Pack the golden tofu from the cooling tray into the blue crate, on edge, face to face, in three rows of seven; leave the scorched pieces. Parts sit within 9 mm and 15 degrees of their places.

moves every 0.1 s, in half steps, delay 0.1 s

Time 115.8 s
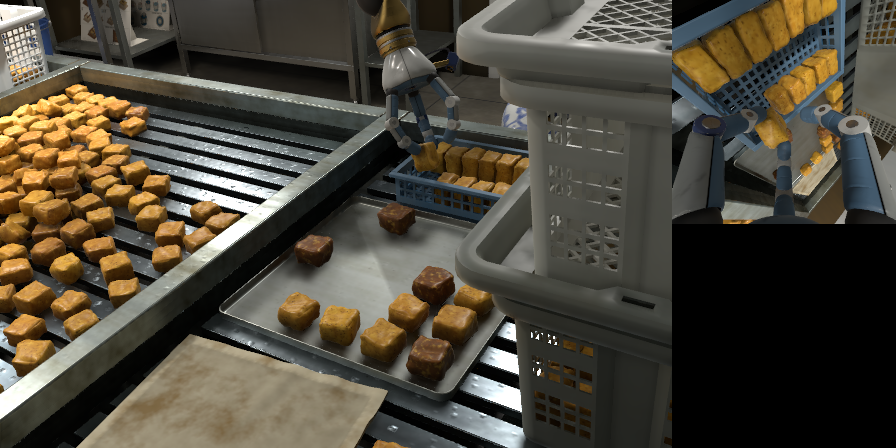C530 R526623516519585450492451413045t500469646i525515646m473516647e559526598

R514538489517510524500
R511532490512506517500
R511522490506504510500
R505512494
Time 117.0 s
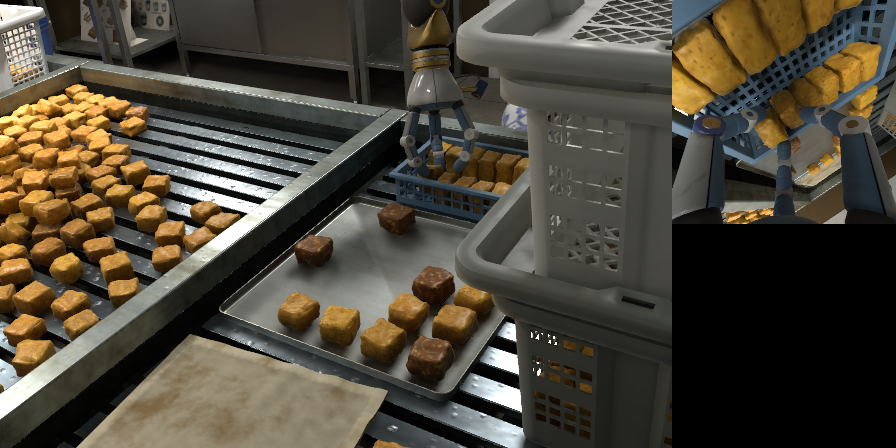C530 R528630512502589454495454411046t500468646i526515646m472516647e564522590

R498500490t500498500i503502500m498502500
R500498496t500496500i505503500m495503500
R502492501t500496500i505503501m496502500
R503472504498504495500
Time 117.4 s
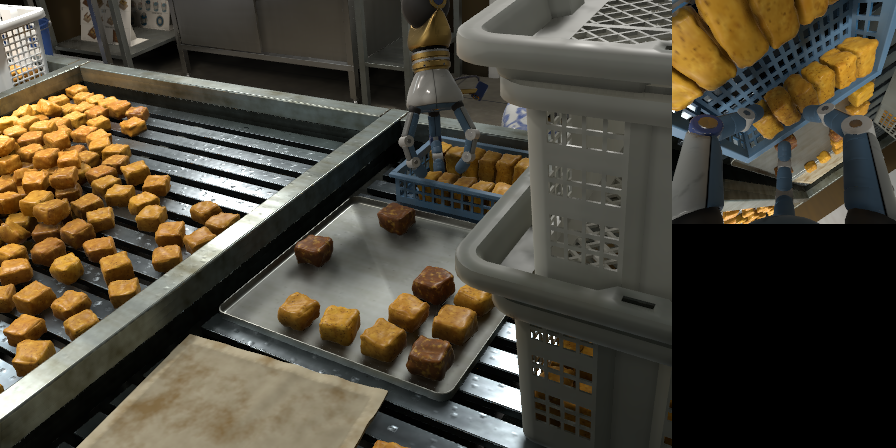C530 R528629510502589454495454412056t500464646i530517646m469519647e564522590

R504456500496510485500
R506460478493518472500
R507474452488524461500
R510488438482530458500
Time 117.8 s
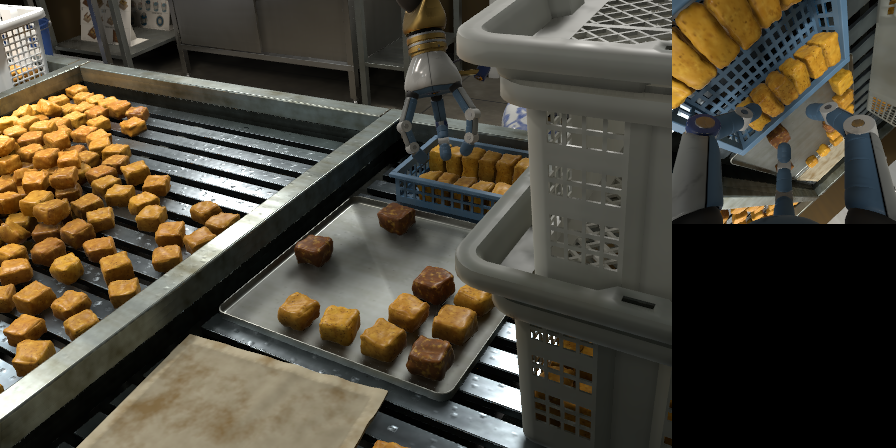C530 R530621503514583446470452418058t500463646i532518647m468519647e563522591

R511498434480536459500
R511500430481540462500
R511502430484544468500i501500500
R515502427492550474500
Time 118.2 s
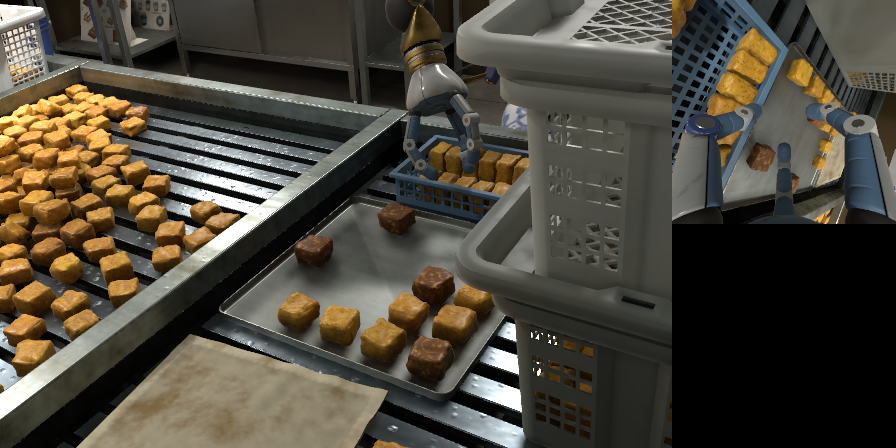C530 R533621490517572433438455436058t500463646i532518647m468519647e553528590

R516504425502552477500
R515504427510552478500
R512506428515552478500
R514508429516552476500
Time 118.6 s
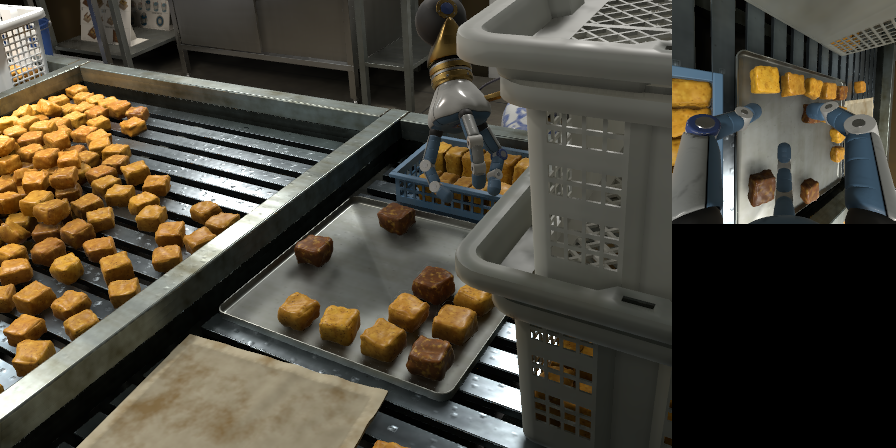C530 R536623472503576436409475467059t500463646i533518647m468519647e558525573

R512510428516550476500
R511512434517546477500
R509516440517540479500
R507516452513530482500
